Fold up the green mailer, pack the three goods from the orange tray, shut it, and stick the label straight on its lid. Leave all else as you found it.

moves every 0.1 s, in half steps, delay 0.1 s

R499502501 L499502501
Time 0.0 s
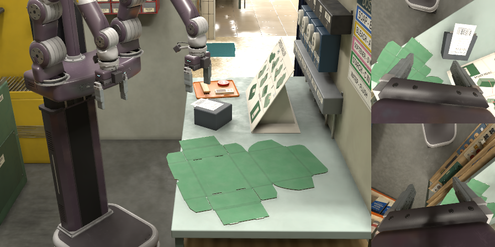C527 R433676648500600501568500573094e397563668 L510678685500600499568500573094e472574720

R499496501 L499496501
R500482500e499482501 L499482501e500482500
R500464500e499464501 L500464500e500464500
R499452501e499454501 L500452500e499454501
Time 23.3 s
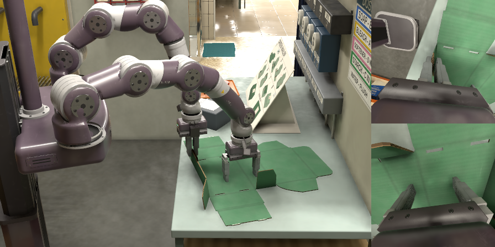C527 R540727600499600500403499475094e498622575 L503714621500600500597500523012e475593623

L498502493497502503525
L497500494
L500496497
L501482501
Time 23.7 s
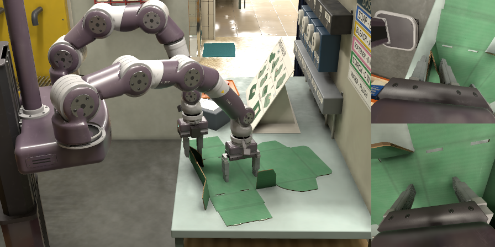C527 R540727600499600500404499474094e498622575 L503713620500600500597500523035e475593622

L501468501
L507454498
L510450495500500500500
L508468497
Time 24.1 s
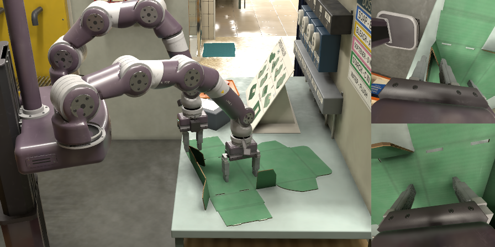C527 R540727600499600500404499474094e498622575 L503707620500600500597500522035e473588622

L506490500
hold
hold
hold
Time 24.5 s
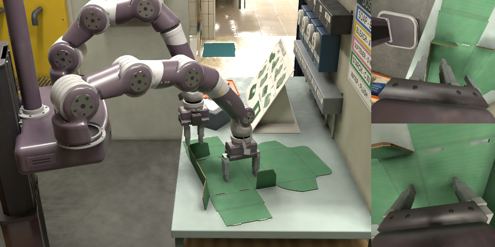C527 R540727600499600500404499474094e498622575 L504702619500600500597500522035e472585622

hold
hold
L503506503
hold
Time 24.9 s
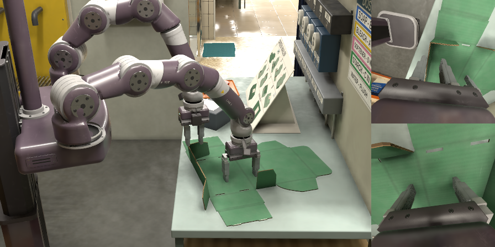C527 R540727600499600500404499474094e498622575 L504702619500600500597500522035e472585622

hold
hold
R494482492 L524504495500486500500
R491440483500504500468 L544504492500472500500
R491404478 L551504487500464500500
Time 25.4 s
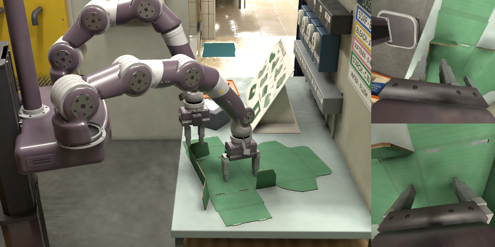C527 R539726599499600500403499474094e497620575 L506703619500600500597500526035e472586622

R479398470 L546506486500464500540
R460416455 L541516486501464499540
R442442442 L538528489501462499540
R428472433 L529540492501462499519
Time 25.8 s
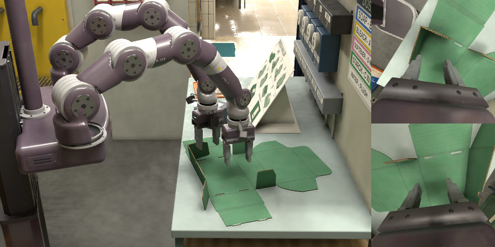C527 R536707593500600500403500475062e495598570 L516704617499600500587501550071e476591620

R420490428 L520546497500464497500
R414500425 L511552497500464497500
R413500426500502500500 L507552498499464499500
R414502428 L506554500500464500500
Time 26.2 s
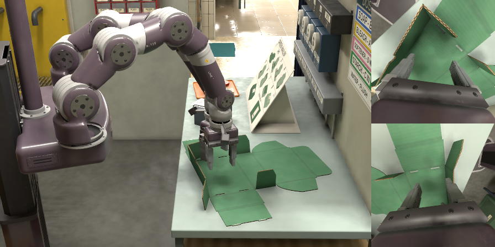C527 R521703579500600500403500475062e490585564 L522713616500600500570500571090e480601620

R416504426 L504552501501466499500
R417514428 L503546500500478497500
R421530435 L499536499
R436560448 L497526500
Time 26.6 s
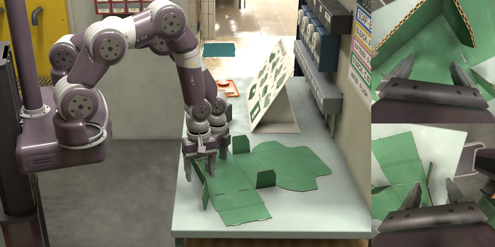C527 R504704564501600501403501476062e486579556 L523723616500600500552500585090e482611620

R462578467 L499518499
R520558494
R571524517 L497516500
R583502531
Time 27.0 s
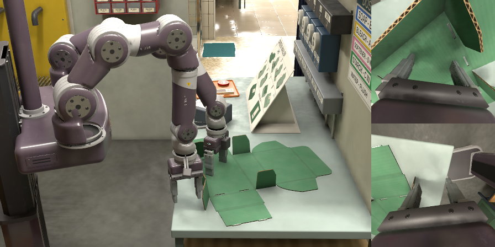C527 R497716556500600500403500476062e491589554 L523725616501600500552500586090e482613620

R568500536
R548500537
R534500534
R521500530
